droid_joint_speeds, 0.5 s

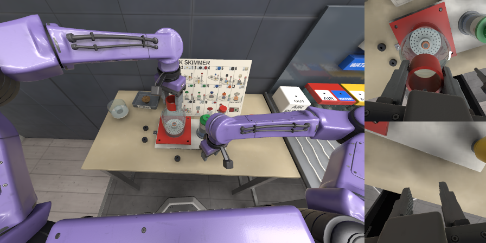R joints 99 52 74 137 -64 -96 89, 332 -130 851, 0 0 -100, 42 -91 0, 43. L joints 135 11 55 88 -17 -88 47, 487 16 1011, 1 -1 -100, -57 -82 0, 50. Torso joints 680. Base. Head -3 54. Camera 124 -4 1386, 59 -3 -81, -5 -100 0

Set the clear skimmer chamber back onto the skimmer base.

[-0.04, -0.63, -0.01, -0.10, -0.48, 0.16, 0.87, 0.54, 0.02, 0.01, 0.00, 0.02, 0.00, 0.00, 0.00, 0.58, -0.006, 0.000, 0.000, 0.000, 0.00, 0.00]
